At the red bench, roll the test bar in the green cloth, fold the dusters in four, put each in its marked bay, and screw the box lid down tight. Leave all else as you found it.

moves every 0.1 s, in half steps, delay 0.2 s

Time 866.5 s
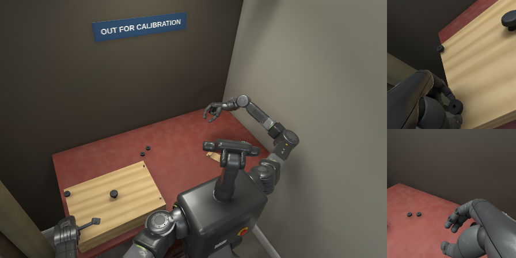C544 R541735515449576460430491571022t515528625i524566625m506566626r490541566l479539560e635719463 L402768359500600501557501418014t514474624i516434625m507455569r490458562l478459555e449702271

Lt498487497
Lt497486497i503514496
Lt497486497i504514496
Lt497485497i504515496
Lt498484497i504515496
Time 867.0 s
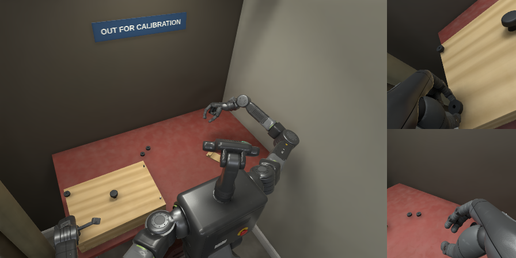C544 R541735515449576460430491571022t515528625i524566625m506566626r490541566l479539560e635719463 L402768360500600501557501418011t512472624i517437625m507455569r490458562l478459555e449702271

Lt499484497i502516495
Lt500483497i501516495
Lt502484498
Lt497498500i503503500
Lt496502500i504500500
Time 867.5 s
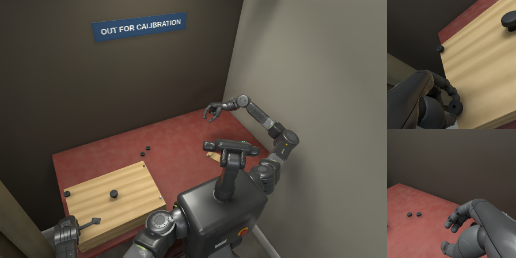C544 R541735515449576460430491571022t515528625i524566625m506566626r490541566l479539560e635719463 L402768360500600501557501418004t503467624i527440625m507455569r490458562l478459555e449702271

Lt495503500i504499500
Lt499505500i500497499
Lt506507500i494494500
Lt513508500i488492500
Lt514506500i486494500
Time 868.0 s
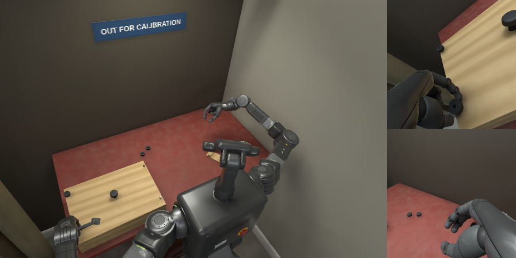C544 R541735515449576460430491571022t515528625i524566625m506566626r490541566l479539560e635719463 L402768359500600501557501418008t499470624i530439625m507455569r490458562l478459555e449702271

Lt510501499i490500499
Lt505493499i496508499
Lt503486497i501514497
Lt502485497i502515497
Lt498487497
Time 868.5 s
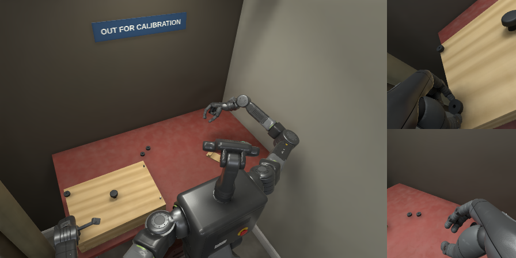C544 R541735515449576460430491571022t515528625i524566625m506566626r490541566l479539560e635719463 L402768359500600501557501418013t514473624i515435625m507455569r490458562l478459555e449702271

Li503514496
Lt497486497i504514496
Lt497485497i504515495
Lt498485497i504515495
Lt499484497i503516495
